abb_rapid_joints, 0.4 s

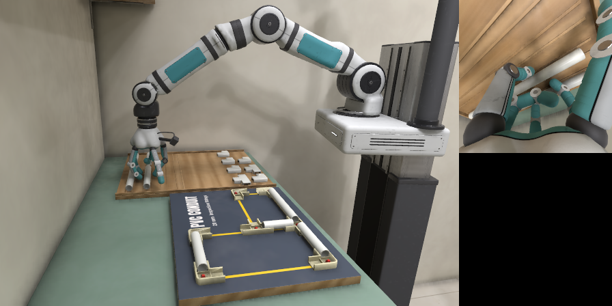R joints -8 58 67 0 55 -5, 729 93 35, 0 0 -100, 97 23 0, 44, tips 0 -16 147, 111 -36 130, 21 29 146, -22 30 146, 20 6 93. Torso joints 728. Base. Camera 468 1035 387, 1 -96 -28, -100 -1 3
MoveAbsJ [-7.8,58.1,67.1,0.0,54.8,-5.3], vmax, fine, tool0;
g_MoveTo 44.0;
Set_thumb [0.0,-16.4,146.7];
Set_index [110.6,-36.2,129.8];
Set_middle [21.4,29.5,146.3];
Set_ring [-21.8,30.2,146.5];
Set_little [19.7,6.4,93.1];
Set_torso [727.8];
Set_base [0.0,0.0,0.0];

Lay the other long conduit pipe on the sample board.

MoveAbsJ [-7.8,58.5,67.1,0.0,54.3,-5.4], vmax, fine, tool0;
g_MoveTo 43.9;
Set_index [111.6,-36.5,128.9];
Set_middle [21.3,29.4,146.4];
Set_ring [-21.9,30.7,146.5];
Set_little [19.6,6.4,93.2];
Set_base [0.0,0.1,0.0];
